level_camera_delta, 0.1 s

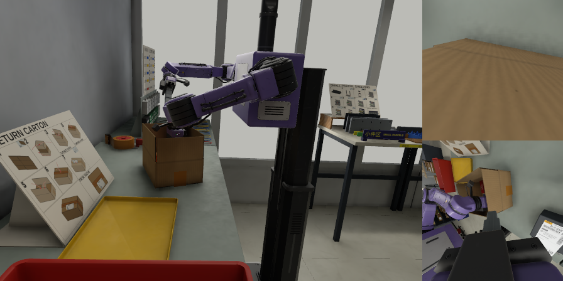R -198 168 1328, 6 71 -70, -32 68 66, 0. L -140 378 1154, 1 100 -1, 40 -1 -92, 69. Base. Camera 438, 1 25 97, 100 -5 0

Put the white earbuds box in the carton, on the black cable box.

R500500500 L500509500500500500514 B500500500
